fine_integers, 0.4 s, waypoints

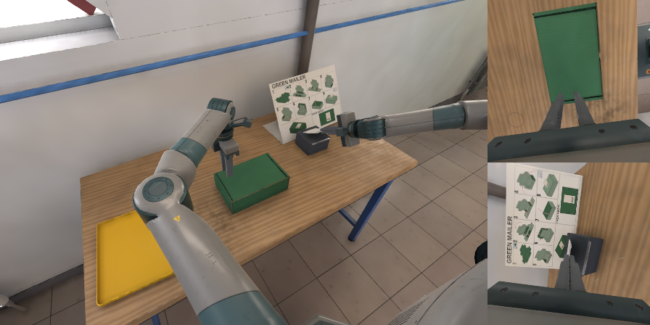R 747 -395 135, 82 -4 -57, -57 3 -82, 0. L 740 88 135, 0 0 -100, -100 1 0, 27. Base. Camera 170 303 762, 64 -32 -70, -47 -88 -3
74654,-39479,13544,-16076,16891,-8870,19,73988,8762,13514,-22091,22286,-42,2683,0,0,0

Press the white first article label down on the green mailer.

73062,-33004,18205,-16136,16797,-8801,0,73967,8754,13520,-22087,22286,-45,2683,8,1,1
